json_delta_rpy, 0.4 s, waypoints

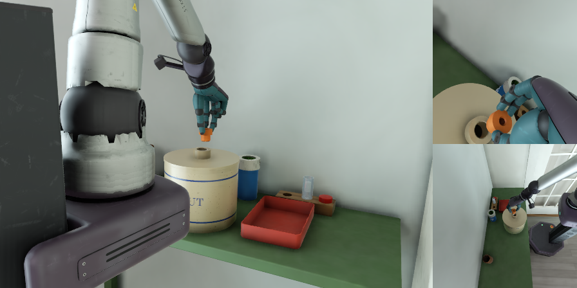R 505 161 256, 0 0 -100, 96 27 1, 27, tips 14 26 124, 24 68 125, 5 69 125, -10 42 56, -22 41 51. Base. Camera -278 -438 445, 79 57 -23, 59 -81 3

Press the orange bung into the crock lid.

{"arm": {"position": {"x": -7.1, "y": 5.3, "z": -11.2}, "rotation": {"roll": -0.1, "pitch": 0.3, "yaw": -1.6}, "grip": 0.13, "thumb": {"thumb_x": 3.9, "thumb_y": 33.2, "thumb_z": -13.3}, "index": {"index_x": -3.0, "index_y": -18.1, "index_z": -5.5}, "middle": {"middle_x": 0.1, "middle_y": -17.2, "middle_z": -6.6}, "ring": {"ring_x": 0.4, "ring_y": -0.5, "ring_z": 0.4}, "little": {"little_x": 0.6, "little_y": -0.4, "little_z": 0.3}}}
